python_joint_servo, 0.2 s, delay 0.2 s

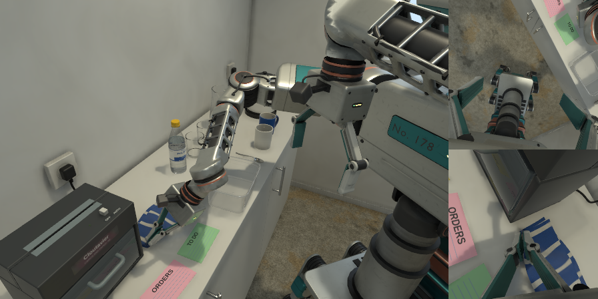R joints 98 30 -112 90 -147 72 22, 741 -221 30, 59 -11 -80, 41 -81 42, 2. L joints 126 9 -83 91 -101 124 -136, 419 -14 349, 0 0 -100, 0 -100 0, 144. Torso joints 251. Camera 745 336 656, -30 -80 -53, -94 33 3
right.servo_j([1.703, 0.524, -1.955, 1.569, -2.563, 1.265, 0.389])
right.gripper.move(0.002)
left.servo_j([2.191, 0.153, -1.456, 1.588, -1.768, 2.160, -2.376])
left.gripper.move(0.144)
torso.move(0.251)

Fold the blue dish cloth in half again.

right.servo_j([1.721, 0.494, -1.984, 1.598, -2.626, 1.326, 0.430])
right.gripper.move(0.028)
left.servo_j([2.191, 0.153, -1.456, 1.589, -1.768, 2.159, -2.376])
